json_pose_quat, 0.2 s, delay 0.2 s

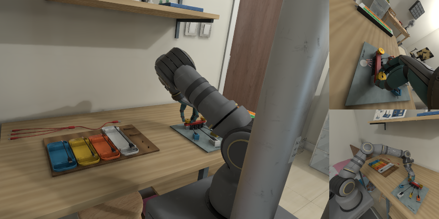R 497 -202 52, 1 -1 -100, -50 -86 0, 19, tips 13 22 105, 20 54 106, 5 55 106. Base. Camera -179 406 409, 77 -54 -33, -55 -83 9
{"arm": {"position": [0.497, -0.202, 0.052], "rotation": [0.003, 0.966, -0.260, 0.004], "gripper": 0.019, "thumb": [0.013, 0.022, 0.105], "index": [0.020, 0.054, 0.106], "middle": [0.005, 0.055, 0.106]}, "base": [0.000, 0.000, 0.000]}

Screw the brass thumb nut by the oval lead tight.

{"arm": {"position": [0.496, -0.201, 0.052], "rotation": [0.006, 0.795, -0.607, -0.001], "gripper": 0.004, "thumb": [0.014, 0.033, 0.102], "index": [0.019, 0.048, 0.104], "middle": [0.005, 0.049, 0.103]}}
